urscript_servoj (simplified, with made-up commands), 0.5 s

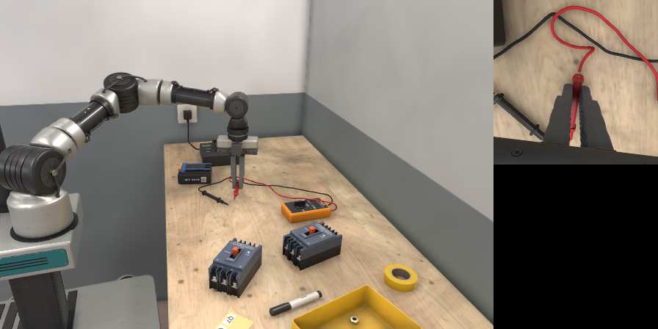R joints -55 71 -78 81 -111 -82 -90, 579 165 30, 0 0 -100, 93 -37 0, 10. Torso joints 196. Camera 258 -973 617, 27 88 -40, 96 -29 0
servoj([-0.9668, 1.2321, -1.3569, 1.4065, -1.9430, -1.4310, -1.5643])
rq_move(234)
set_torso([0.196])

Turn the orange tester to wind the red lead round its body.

servoj([-0.9328, 1.2340, -1.3236, 1.4141, -1.9479, -1.3980, -1.7881])
rq_move(255)
